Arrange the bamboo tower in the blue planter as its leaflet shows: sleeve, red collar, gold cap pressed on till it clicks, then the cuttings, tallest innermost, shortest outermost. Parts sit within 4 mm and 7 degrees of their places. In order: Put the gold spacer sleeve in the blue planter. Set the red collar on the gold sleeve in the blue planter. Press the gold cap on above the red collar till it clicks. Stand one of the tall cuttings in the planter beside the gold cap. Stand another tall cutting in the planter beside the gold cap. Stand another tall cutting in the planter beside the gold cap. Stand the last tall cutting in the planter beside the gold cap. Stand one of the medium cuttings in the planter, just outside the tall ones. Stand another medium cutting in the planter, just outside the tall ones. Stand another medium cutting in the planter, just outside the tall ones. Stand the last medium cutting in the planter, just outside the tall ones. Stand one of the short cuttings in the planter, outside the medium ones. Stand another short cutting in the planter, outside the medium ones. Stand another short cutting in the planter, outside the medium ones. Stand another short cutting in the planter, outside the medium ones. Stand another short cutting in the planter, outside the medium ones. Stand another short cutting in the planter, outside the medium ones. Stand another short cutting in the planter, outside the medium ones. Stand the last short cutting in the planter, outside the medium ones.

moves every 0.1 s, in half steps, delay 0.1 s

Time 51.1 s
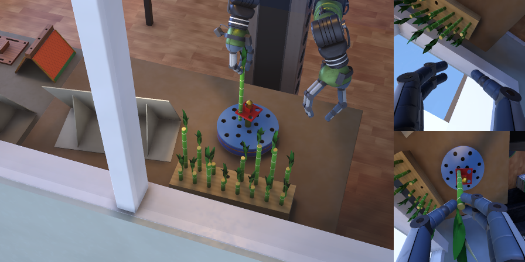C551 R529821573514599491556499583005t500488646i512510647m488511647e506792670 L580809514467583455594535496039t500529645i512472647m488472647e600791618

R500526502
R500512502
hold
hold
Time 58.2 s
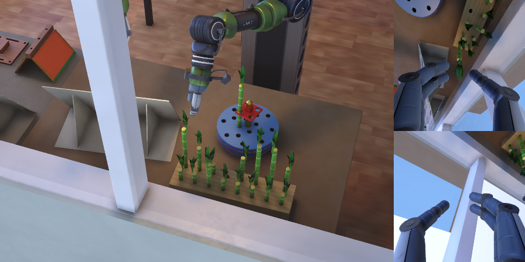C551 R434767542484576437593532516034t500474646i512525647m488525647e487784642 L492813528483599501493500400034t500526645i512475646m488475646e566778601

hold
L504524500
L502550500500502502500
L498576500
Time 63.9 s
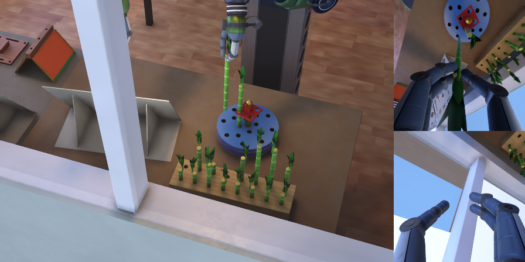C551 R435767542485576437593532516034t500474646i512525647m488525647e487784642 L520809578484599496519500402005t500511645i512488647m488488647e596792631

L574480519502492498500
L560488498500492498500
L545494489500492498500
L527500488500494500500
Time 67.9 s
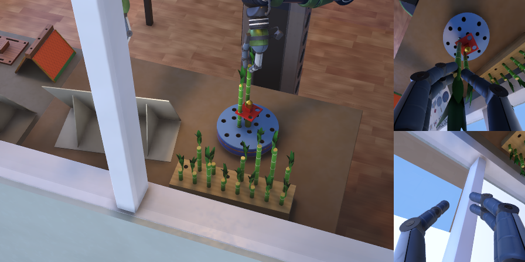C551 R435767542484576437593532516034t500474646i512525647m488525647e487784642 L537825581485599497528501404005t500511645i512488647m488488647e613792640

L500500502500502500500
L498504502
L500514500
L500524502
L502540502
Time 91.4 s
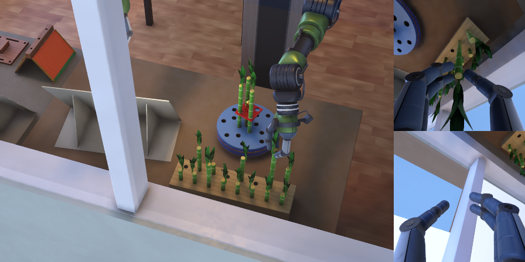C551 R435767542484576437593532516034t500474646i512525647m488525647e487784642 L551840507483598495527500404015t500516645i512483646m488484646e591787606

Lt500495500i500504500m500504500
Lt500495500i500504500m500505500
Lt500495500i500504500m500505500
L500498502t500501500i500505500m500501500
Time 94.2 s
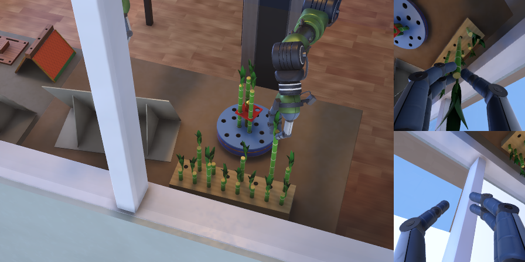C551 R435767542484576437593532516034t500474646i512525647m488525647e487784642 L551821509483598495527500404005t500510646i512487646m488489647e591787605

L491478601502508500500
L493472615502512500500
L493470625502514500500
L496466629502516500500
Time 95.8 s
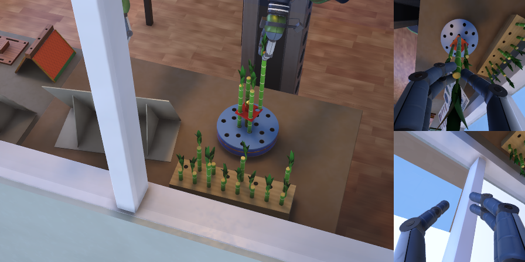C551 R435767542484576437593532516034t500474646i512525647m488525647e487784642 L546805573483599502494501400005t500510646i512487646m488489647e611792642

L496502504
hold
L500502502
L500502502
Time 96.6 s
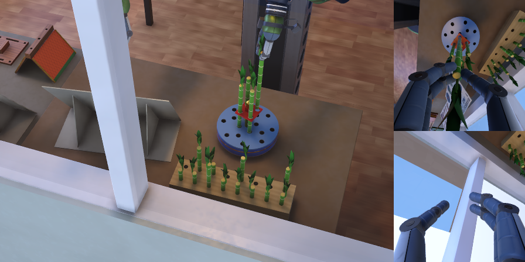C551 R435767542484576437593532516034t500474646i512525647m488525647e487784642 L545806574482598502493501400005t500510646i512487646m488489647e612792642

L502502502
L502506502500500498500
L502510502
L502512502
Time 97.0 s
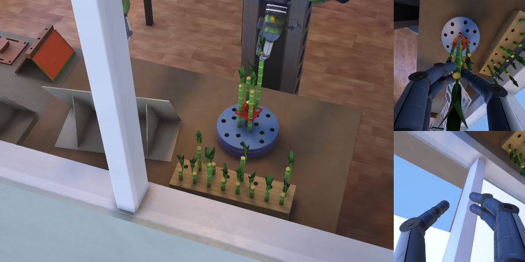C551 R435767542484576437593532516034t500474646i512525647m488525647e487784642 L545807574482598502493501400005t500510646i512487646m488489647e612792642

L502514502
L502512502
L502508502
hold
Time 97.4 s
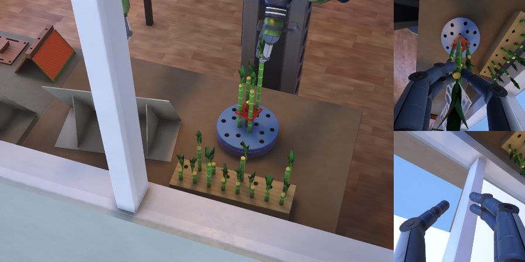C551 R435767542484576437593532516034t500474646i512525647m488525647e487784642 L545809574483599502493501400005t500510646i512487646m488489647e613792643

hold
hold
L500512502
L500528502
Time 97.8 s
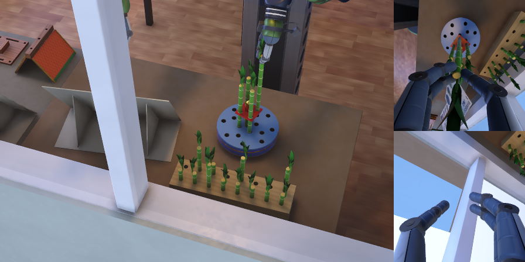C551 R435767542484576437593532516034t500474646i512525647m488525647e487784642 L545810574483599502493501400005t500510646i512487646m488489647e613792643

L502548502
L502560504
L502562504
L502558504
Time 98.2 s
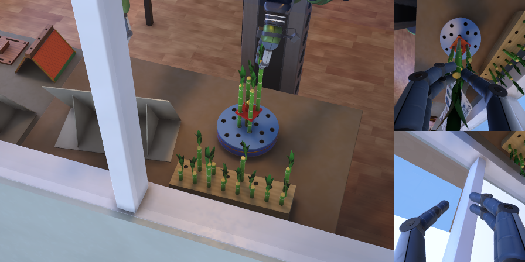C551 R435767542484576437593532516034t500474646i512525647m488525647e487784642 L545816574483599502493501400005t500510646i512487646m488489647e615792645

L500542502
L500526502
L500512502
L502504502
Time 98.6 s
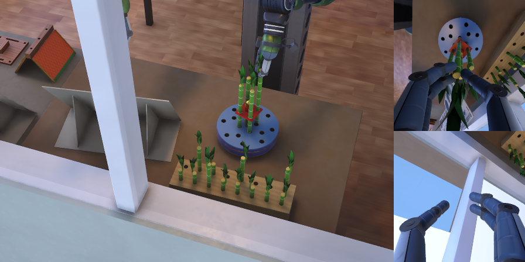C551 R435767542484576437593532516034t500474646i512525647m488525647e487784642 L545825574483599502493501400005t500510646i512487646m488489647e617791647

hold
hold
hold
L500500502
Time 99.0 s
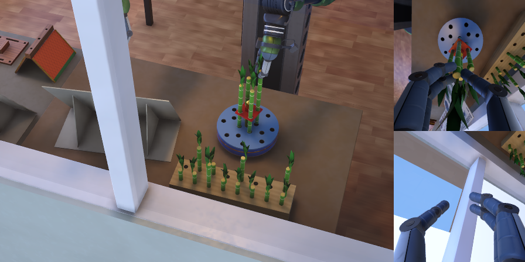C551 R435767542484576437593532516034t500474646i512525647m488525647e487784642 L545825574483599502493501400005t500510646i512487646m488489647e617791647

L498504502
L498514502
L500524502
L502540502
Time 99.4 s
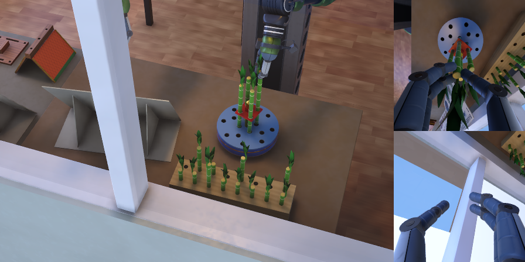C551 R435767542484576437593532516034t500474646i512525647m488525647e487784642 L544826574483599502493501400005t500510646i512487646m488489647e617791647

L502550502
L502552502
L500546502
L500534502
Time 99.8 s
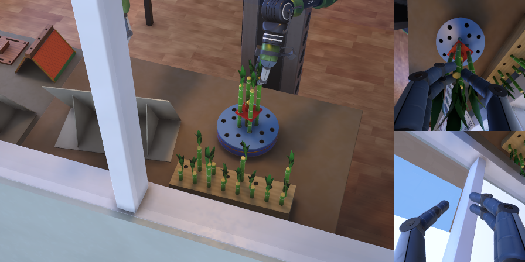C551 R435767542484576437593532516034t500474646i512525647m488525647e487784642 L545834574483599502493501400005t500510646i512487646m488489647e619791648

L500522502
hold
L502504502
hold
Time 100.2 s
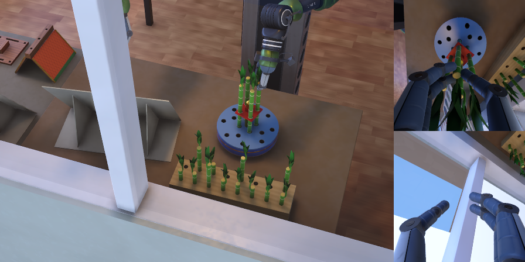C551 R435767542484576437593532516034t500474646i512525647m488525647e487784642 L544839574483599502493501400005t500510646i512487646m488489647e619791648

hold
hold
Li500501500m500502499
Lt500499500m500501500
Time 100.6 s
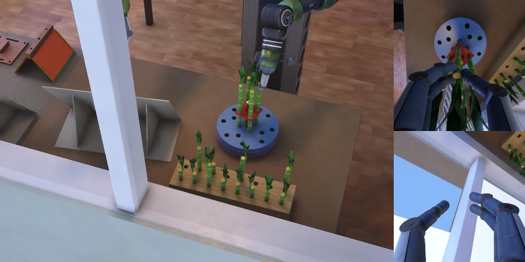C551 R435767542484576437593532516034t500474646i512525647m488525647e487784642 L545839574483599502493501400005t500510646i512487646m488489647e619791648

Lt500501500i500499500m500499500
Lt500502500i500498500m500498500
Lt500504500i500496500m500496500
Lt500505500i500495500m500495500
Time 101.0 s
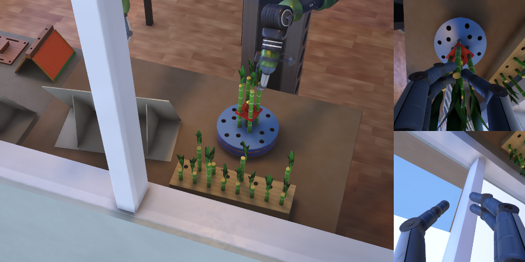C551 R435767542484576437593532516034t500474646i512525647m488525647e487784642 L545839574483599502493501400007t500511646i512486646m488488647e619791648

Lt500507500i500495500m500495500
Li500498500
hold
Li500501500
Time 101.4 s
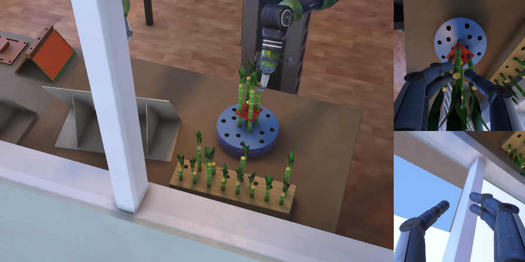C551 R435767542484576437593532516034t500474646i512525647m488525647e487784642 L545839574483599502493501400018t500518646i512481646m488483647e619791648

hold
hold
hold
hold
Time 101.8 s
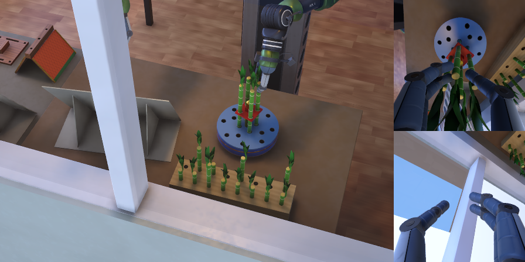C551 R435767542484576437593532516034t500474646i512525647m488525647e487784642 L545839574483599502493501400020t500519646i512482646m488482647e619791648

hold
hold
hold
hold
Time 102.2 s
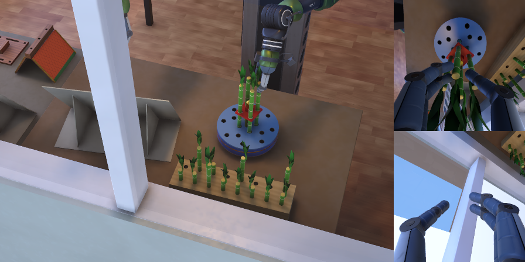C551 R435767542484576437593532516034t500474646i512525647m488525647e487784642 L545839574483599502493501400019t500519646i512482646m488482647e619791648

hold
hold
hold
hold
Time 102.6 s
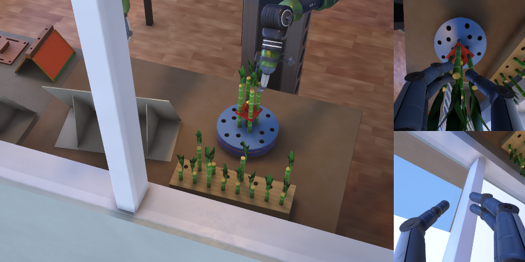C551 R435767542484576437593532516034t500474646i512525647m488525647e487784642 L545839574483599502493501400019t500519646i512482646m488482647e619791648

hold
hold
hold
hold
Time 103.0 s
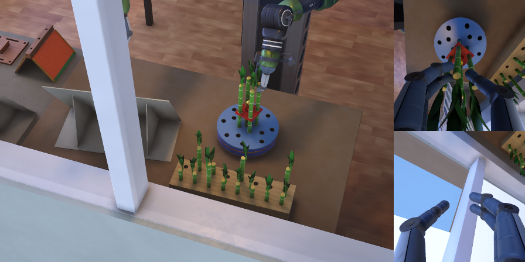C551 R435767542484576437593532516034t500474646i512525647m488525647e487784642 L545839574483599502493501400019t500519646i512482646m488482647e619791648

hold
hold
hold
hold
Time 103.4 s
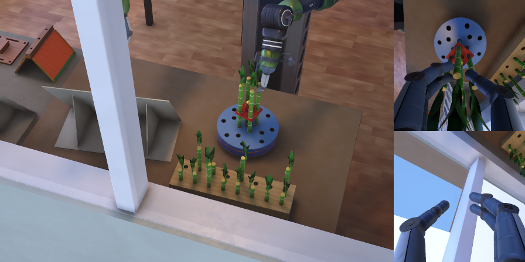C551 R435767542484576437593532516034t500474646i512525647m488525647e487784642 L545839574483599502493501400019t500519646i512482646m488482647e619791648

L508488501t500507500i500493500m500493500
L516474501
L524460500
L528452502m500497500
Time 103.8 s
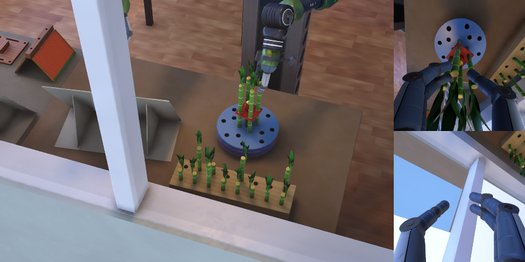C551 R435767542484576437593532516034t500474646i512525647m488525647e487784642 L546838574483599502493501400028t500523646i512478646m488478647e619791649

L528448502
L528446500
L522454498500500498500
L518462497500500496500
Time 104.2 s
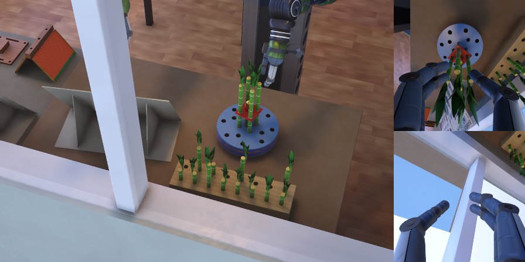C551 R435767542484576437593532516034t500474646i512525647m488525647e487784642 L550829573483598502493501400033t500526646i512475646m488475647e620790651

L516474493498502494500
L517484489497502492500
L521494480497504486500
L524502468497506480500
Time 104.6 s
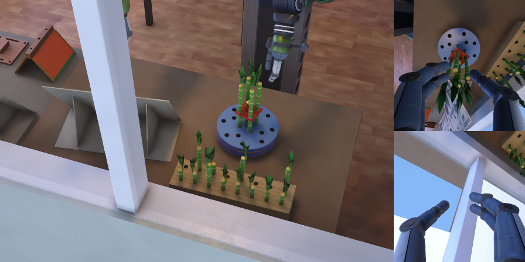C551 R435767542484576437593532516034t500474646i512525647m488525647e487784642 L553824572486599501492500400033t500526646i512475646m488475647e619790651

L520514446494510476500
L506524425494510476500
L477524405495510482500
L448518396495508492500
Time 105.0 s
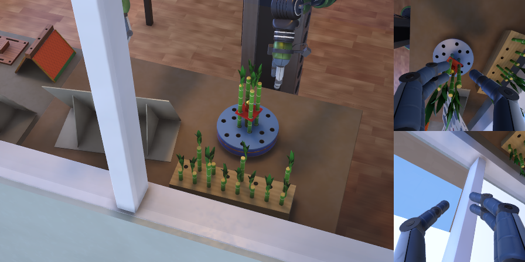C551 R435767542484576437593532516034t500474646i512525647m488525647e487784642 L557826564498600499487499401033t500526646i512475646m488475647e614792646

L420510392498508504500
L404506393501508510500
L396504395503508514500
L394506398505508514500
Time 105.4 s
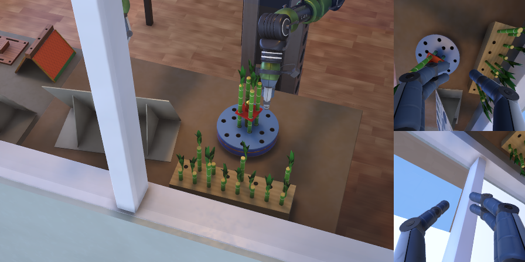C551 R435767542484576437593532516034t500474646i512525647m488525647e487784642 L545829545499600499482498402033t500526646i512475646m488475647e600793630

L396508399507508514500
L398510399507508514500
L406508401505508514500
L415506404503506512500
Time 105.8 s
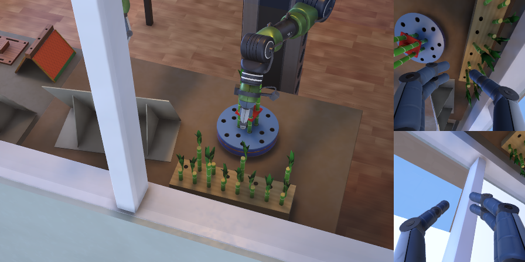C551 R435767542484576437593532516034t500474646i512525647m488525647e487784642 L527831527492600503478501403033t500526646i512475646m488475647e586788611

L429502415501502512500
L442500428499500510500
L460498449497498510500
L475498466
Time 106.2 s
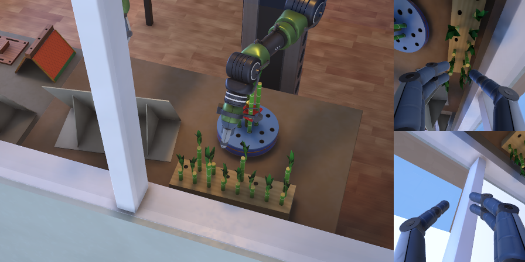C551 R435767542484576437593532516034t500474646i512525647m488525647e487784642 L513832511486599505475502403033t500526646i512475646m488475647e576780596

L489498485
hold
hold
hold
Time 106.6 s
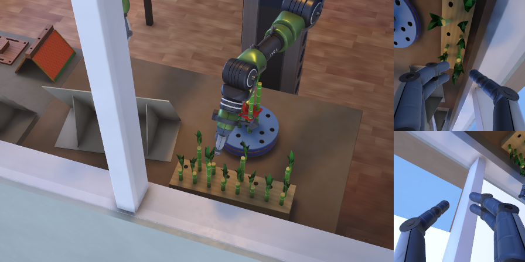C551 R435767542484576437593532516034t500474646i512525647m488525647e487784642 L510832507484599504476500403033t500526646i512475646m488475647e574777592

L502524500
L500550500
L496574502
L490582505t500498500i500502500m500502500
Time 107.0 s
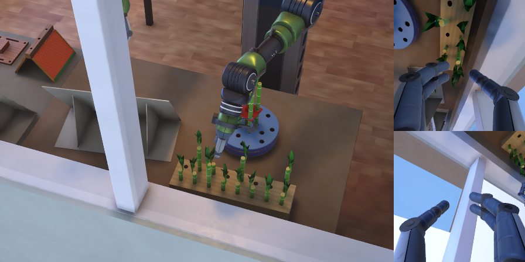C551 R435767542484576437593532516034t500474646i512525647m488525647e487784642 L510837507484599504476500403033t500526646i512475646m488475647e574777592

R502498502 L482582507t500497499i500501500
L475578510t500496500i500503500m500503500
L471566510t500496500i500504500m500505500
L473554510t500496500i500504500m500505500
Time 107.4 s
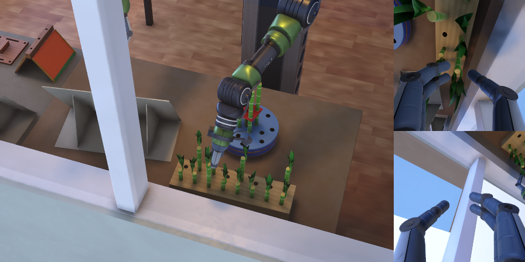C551 R435767542484576437593532516034t500474646i512525647m488525647e487784642 L506851507484599504476500403028t500523645i512477646m488477647e571774590

L479540508t500495500i500504500m500505500
L484526507i500504500m500504500
L492514505t500499500i500501500m500501500
Lt500498500i500501500m500502500
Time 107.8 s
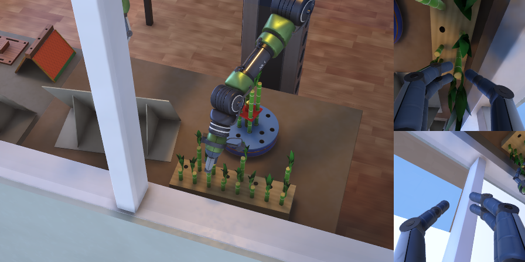C551 R435767542484576437593532516034t500474646i512525647m488525647e487784642 L502858508484599504476500403018t500518645i512482646m488483647e565769586

L502500504
Li500501500
Lt500495500i500504500m500505500
Li500504500m500505500
Lt500495500i500504500m500505500
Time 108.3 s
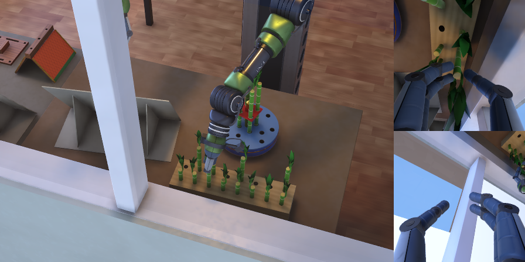C551 R435767542484576437593532516034t500474646i512525647m488525647e487784642 L502859508484599504476500403015t500516645i512483646m488485647e565769586

Lt500499500i500504500m500505500
Li500502500m500500499
L502496502500502502500t500497499i500501500m500502499
hold
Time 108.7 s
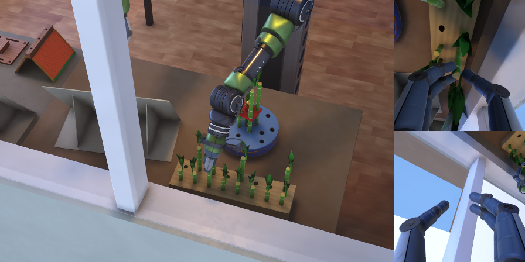C551 R435767542484576437593532516034t500474646i512525647m488525647e487784642 L502859508484599504476500403009t500514646i512486647m488488647e565769586

hold
hold
Lm500502500
hold
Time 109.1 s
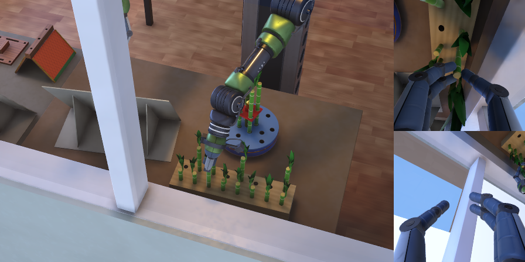C551 R435767542484576437593532516034t500474646i512525647m488525647e487784642 L502859508483598504475500403006t500511645i512486647m488489646e565769586

L504496504i500501499
hold
L504496504t500498499
hold
hold
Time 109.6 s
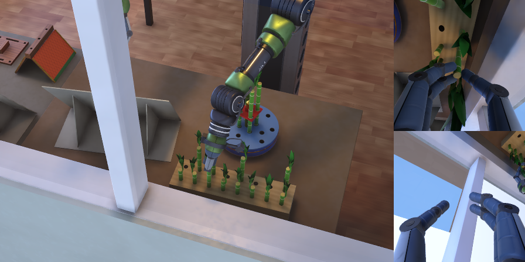C551 R435767542484576437593532516034t500474646i512525647m488525647e487784642 L502858509483598504475500403006t500511645i512487646m488490647e565769586

L502492502i500501500
L500484502t500499500
L500468502m500502499
L500448502
L502430502
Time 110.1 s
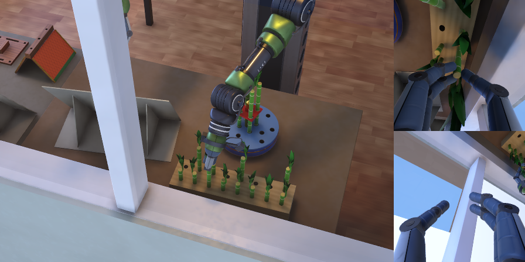C551 R435767542484576437593532516034t500474646i512525647m488525647e487784642 L502857508483598504475500403006t500511645i512487646m488490647e566770587

L504422504
L502428502
L502444504
L502464502
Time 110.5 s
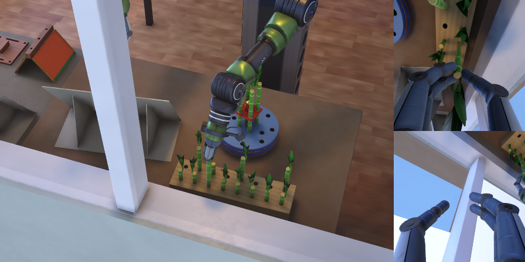C551 R435767542484576437593532516034t500474646i512525647m488525647e487784642 L502845509483598504475499403006t500511645i512487646m488490646e569774591

hold
hold
hold
hold
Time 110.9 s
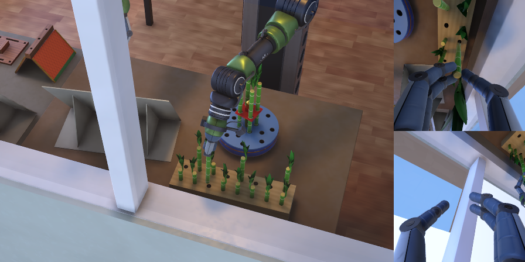C551 R435767542484576437593532516034t500474646i512525647m488525647e487784642 L502840509483598504475500403006t500511645i512487646m488490646e569774591

hold
L500486500500498500500
L498470496500496500500
L495440490500492500500
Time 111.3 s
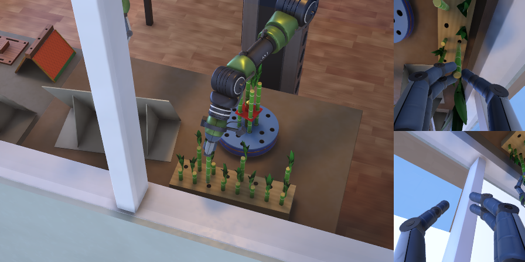C551 R435767542484576437593532516034t500474646i512525647m488525647e487784642 L502840509483598504475500403006t500511645i512487646m488490646e569774591

L497414486500490500500
L505388482500486498500
L514378479500482498500
L532376476500478498500
